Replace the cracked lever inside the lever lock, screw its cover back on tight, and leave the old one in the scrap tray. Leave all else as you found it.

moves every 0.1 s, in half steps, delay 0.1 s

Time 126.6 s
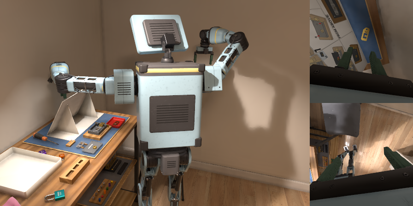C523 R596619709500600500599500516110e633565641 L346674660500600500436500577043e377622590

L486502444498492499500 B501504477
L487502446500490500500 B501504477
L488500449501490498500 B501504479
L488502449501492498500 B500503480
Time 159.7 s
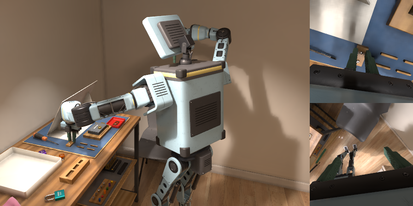C523 R555619725500600501578500562110e620565684 L381714580495600501598505481019e422635518

hold
hold
hold
hold
L500486500
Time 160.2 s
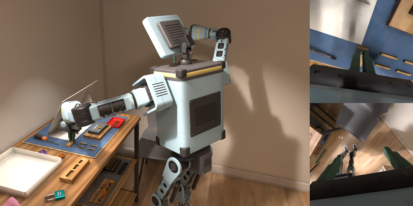C523 R555619725500600501578500562110e620565684 L381714580495600501598505481008e422635518

L502470501
L504464505
L511468510
L528464528498500499500
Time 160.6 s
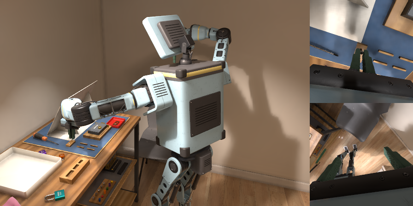C523 R555619725500600501578500562110e620565684 L381708581495600501598505481008e422633517

L548462547499500497500
L563470561500502496500
L568480569498502495500
L560492562
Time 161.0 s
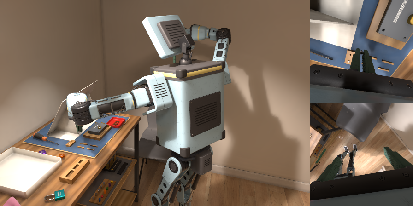C523 R555619725500600501578500562110e620565684 L392701592497600501598503480008e421633520

L547502549499500497500
L535508536
L526508524501500498500
L514506512
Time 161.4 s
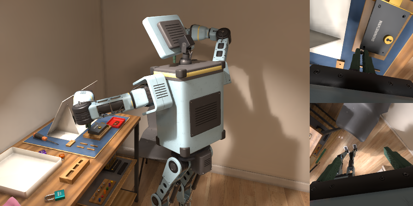C523 R555619725500600501578500562110e620565684 L402701602499600500598501480008e419637528

L504502505501500498500
hold
hold
L500502500
L500506500500498500500
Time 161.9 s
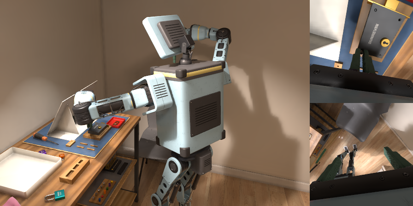C523 R555619725500600501578500562110e620565684 L403702604500600500598500480008e419638529

L500508500
L501508498500498500500
L501508498
L500508500e499496502
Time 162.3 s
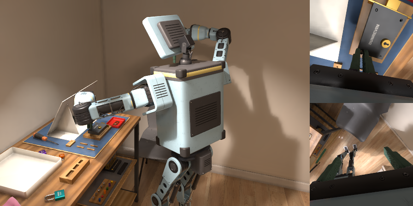C523 R555619725500600501578500562110e620565684 L403703603500600500598500482008e419638530

L499508502
L500500500
hold
hold
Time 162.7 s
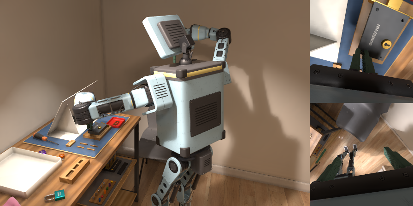C523 R555619725500600500578500562110e620565684 L403704603500600500598500482008e419638530

hold
hold
hold
L499490502
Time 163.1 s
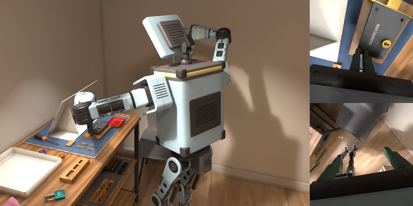C523 R555619725500600501578500562110e620565684 L403704603500600500598500482008e419638530

L500482500
hold
L500498500
L500500500
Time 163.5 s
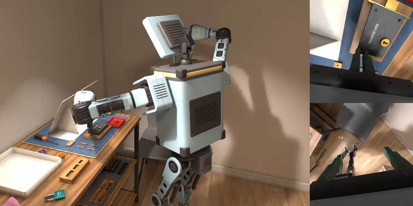C523 R555619725500600501578500562110e620565684 L403701603500600500598500482008e419637529

hold
L500500500499500502500
L500504500
L502510501
L500512500
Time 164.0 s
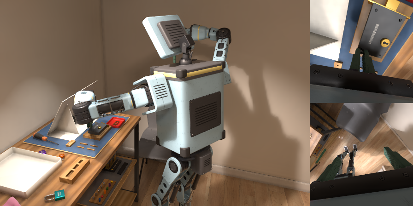C523 R555619725500600501578500562110e620565684 L403702603499600500598501482008e419637530

L499510502
L499508502
L500508500500502500500
L500508500
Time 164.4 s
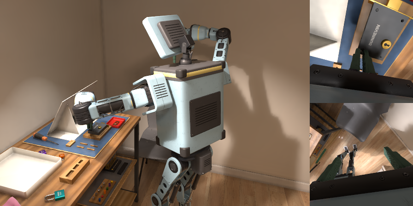C523 R555619725500600501578500562110e620565684 L403704604500600500598500482008e419638530

L500500500
hold
hold
hold
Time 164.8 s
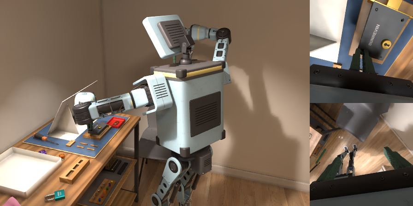C523 R555619725500600500578500562110e620565684 L403704604500600500598500481008e419638530

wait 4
L500502500
hold
hold
L500500500
L500498500501500498500
hold
L498500499
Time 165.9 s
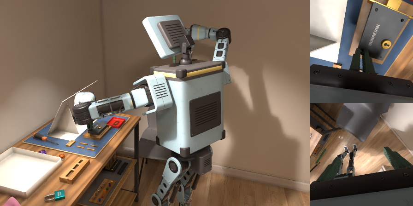C523 R555619725500600500578500562110e620565684 L403704604500600500598500481008e419638530

L499502497
L501504498
L500506500
L500506500
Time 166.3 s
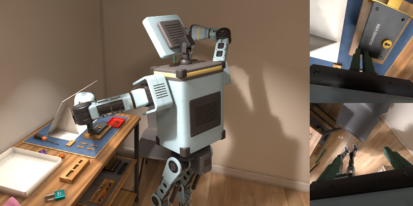C523 R555619725500600501578500562110e620565684 L403704603500600500598500481008e419638530

L500504500
L500500500
hold
hold
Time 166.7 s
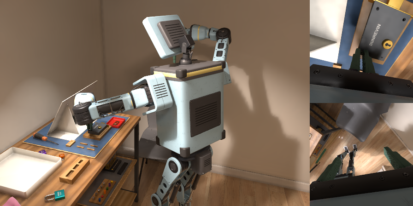C523 R555619725500600501578500562110e620565684 L403705603500600500598500481008e419638530

hold
hold
hold
L502500501499548502500
L502502501499598502500
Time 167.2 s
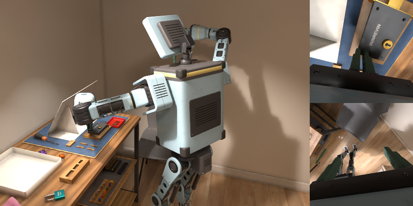C523 R555619725500600501578500562110e620565684 L403705603500600500598500481008e419638530

L500502500499616502500
L500502500500616500500
L500502500499616502500
L500502500499616502500
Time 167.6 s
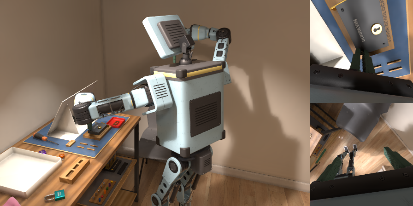C523 R555619725500600501578500562110e620565684 L403705603500600500554500416008e419638530

L500502500497618501500
L500502500497618501500e496490503
L500502500499616502500
L500502500500616500500
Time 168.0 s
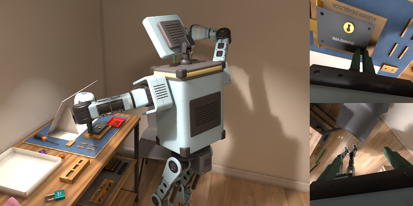C523 R555619725500600501578500562110e620565684 L403705603500600500468500405008e419637530

L500502500497616501500
L500502500499616502500
L500502500499618502500
L500502500497618501500
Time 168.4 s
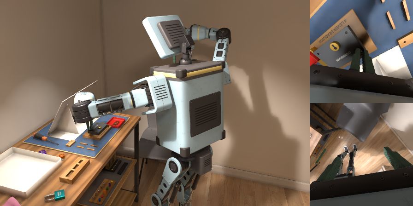C523 R555619725500600501578500562110e620565684 L403705603500600500406500465008e419636530

L500502500497616501500
L500502500500616500500
L500502500500616500500e499490502
L500502500499616502500
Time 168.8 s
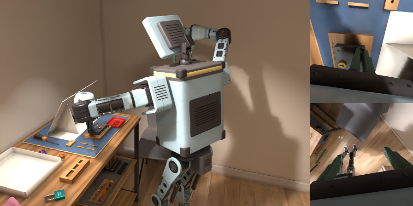C523 R555619725500600501578500562110e620565684 L403705603500600500414500552008e418636530

L500502500497616501500
L500502500497618501500
L500502500497618501500
L500502500499616502500
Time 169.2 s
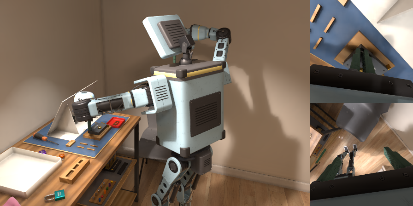C523 R555619725500600500578500562110e620564684 L403705603500600500487500599008e418634530

L500502500500616500500
L500502500497614501500
L500502500497602501500
L500502500497584501510
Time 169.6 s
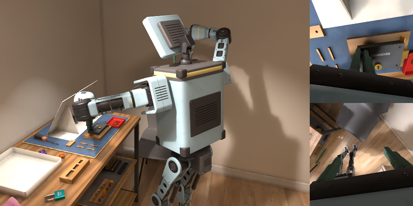C523 R555619725500600501578500562110e620564684 L403705603500600500568500573008e418634530

L500502500500548500508
L500502500500516500500
hold
L500498500500492500500
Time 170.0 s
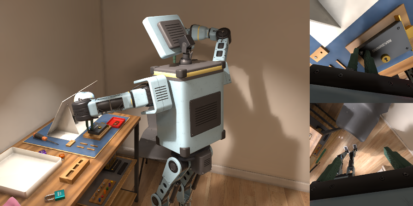C523 R555619725500600501578500562110e620564684 L403706603500600500591500541016e418634530

L500498500500450500500e497494501
L500500500501406498500
L500500500503386499500
L500498500502382501500
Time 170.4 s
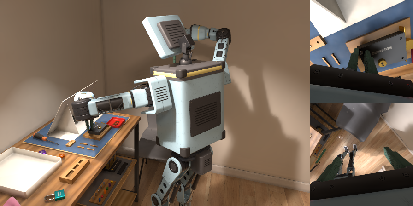C523 R555619725500600500578500562110e620565684 L403705603500600500570500571016e418634531

L500502500501384498500
L500502500501384498500
L500500500501384498500e500498500
L502500501503384499500
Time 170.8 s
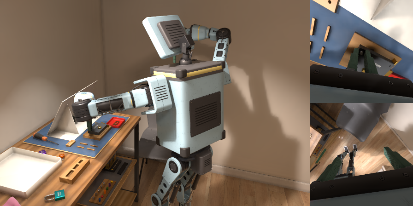C523 R555619725500600501578500562110e620565684 L403705603500600500489500599016e418635530

L500500500502382501500
L501502498501382498500
L500500500501384498500
L500500500501384498500
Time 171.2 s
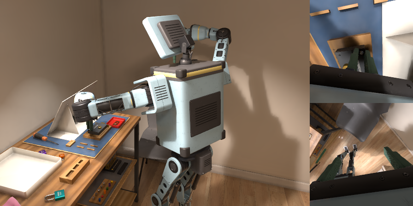C523 R555619725500600501578500562110e620565684 L403705603500600500415500553016e418635530

L499500502503384499500
L500500500500384500500e500498500
L500500500500384500500
L499500502501384498500
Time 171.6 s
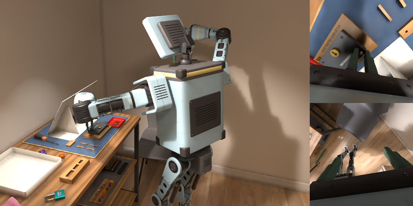C523 R555619725500600501578500562110e620565684 L403705603500600500405500468016e419636530

L500502500501384498500
L500498500500382500500
L501500498500382500500
L500500500503384499500e501500498
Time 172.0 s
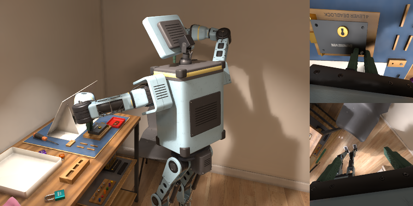C523 R555619725500600501578500562110e620565684 L403705603500600500466500406016e419637530

L500500500503384499500
L500500500501384498500
L502502501501384498500
L500500500500386500500
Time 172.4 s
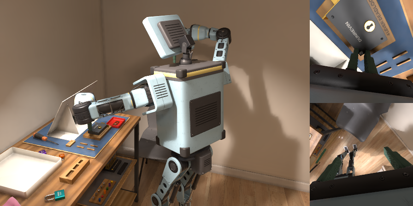C523 R555619725500600501578500562110e620564684 L403705603500600500552500414016e419638530

L500500500500398500500e499500502
L500500500501416498500
L500500500501452498500
L500500500500484500500
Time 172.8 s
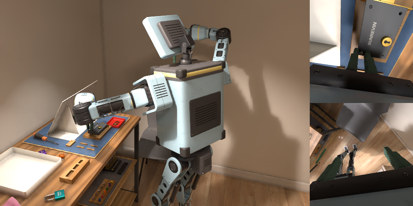C523 R555619725500600500578500562110e620565684 L403705603500600500597500475016e419639530

hold
hold
L500500500500502500484
hold
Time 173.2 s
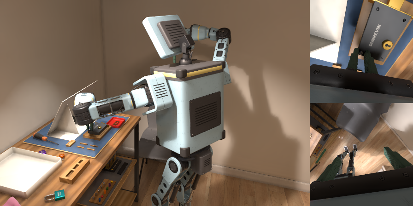C523 R555619725500600501578500562110e620565684 L403705603500600500598500482016e419639530

hold
hold
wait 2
L500500500500508500500
L500500500500548500500
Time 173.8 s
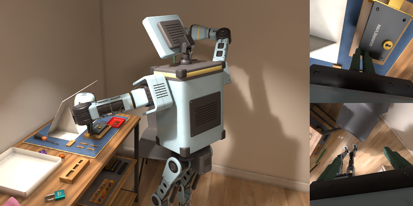C523 R555619725500600501578500562110e620565684 L403705603500600500598500481008e419639530

L500500500499592502500
L500500500499612502500
L500500500497616501500
L500500500497616501500
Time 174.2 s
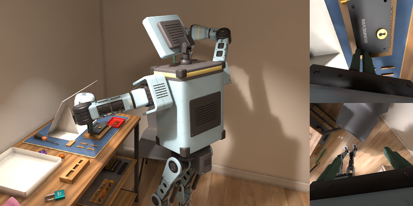C523 R555619725500600501578500562110e620565684 L403705603500600500571500430008e419638530

L500500500499618502500
L498500499500618500500e497490501
L498500499499616502500
L499500502499616502500
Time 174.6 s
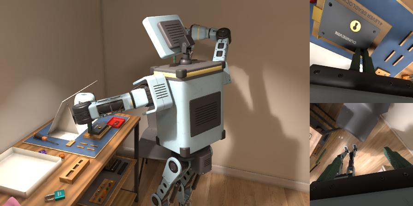C523 R555619725500600501578500562110e620565684 L403705603500600500489500401008e419637530

L499500502499616502500
L499500502499616502500
L499500502499616502500
L499500502499618502500
